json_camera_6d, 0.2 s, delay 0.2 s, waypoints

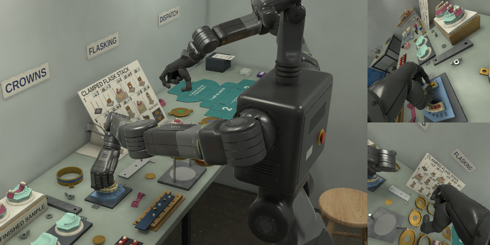R -26 -111 1725, 0 90 43, -86 -22 46, 28, tips 16 17 107, 16 77 108, 6 43 74, -10 40 66, -21 39 60. L -272 219 1633, -1 91 42, 35 -39 85, 0, tips 18 -34 107, 19 -54 108, 7 -43 70, -10 -40 62, -21 -40 56. Base. Camera 944, 0 -90 -43
{"right": {"position": [-0.026, -0.111, 1.725], "rotation": [-0.508, 0.370, -0.778, -0.861, -0.217, 0.460], "gripper": 0.028, "thumb": [0.016, 0.017, 0.107], "index": [0.016, 0.077, 0.108], "middle": [0.006, 0.043, 0.074], "ring": [-0.010, 0.040, 0.066], "little": [-0.021, 0.039, 0.060]}, "left": {"position": [-0.272, 0.219, 1.633], "rotation": [-0.938, -0.150, 0.312, 0.346, -0.387, 0.855], "gripper": 0.000, "thumb": [0.018, -0.034, 0.107], "index": [0.019, -0.054, 0.108], "middle": [0.007, -0.043, 0.070], "ring": [-0.010, -0.040, 0.062], "little": [-0.021, -0.040, 0.056]}, "base": [0.000, 0.000, 0.000]}

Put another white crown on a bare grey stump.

{"right": {"position": [-0.027, -0.111, 1.724], "rotation": [-0.508, 0.364, -0.780, -0.861, -0.222, 0.457], "gripper": 0.028, "thumb": [0.016, 0.017, 0.107], "index": [0.016, 0.077, 0.108], "middle": [0.006, 0.044, 0.074], "ring": [-0.010, 0.041, 0.065], "little": [-0.021, 0.039, 0.060]}, "left": {"position": [-0.272, 0.219, 1.632], "rotation": [-0.938, -0.150, 0.311, 0.346, -0.387, 0.855], "gripper": 0.006, "thumb": [0.018, -0.032, 0.107], "index": [0.018, -0.061, 0.108], "middle": [0.007, -0.043, 0.072], "ring": [-0.010, -0.040, 0.064], "little": [-0.021, -0.040, 0.057]}, "base": [0.000, 0.000, 0.000]}
